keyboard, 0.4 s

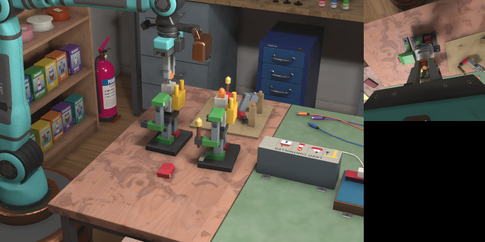R -40 694 1585, 0 100 0, 40 0 92, 20. Camera 937, 0 48 88, 100 0 0

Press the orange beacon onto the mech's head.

> f2 w1 x20
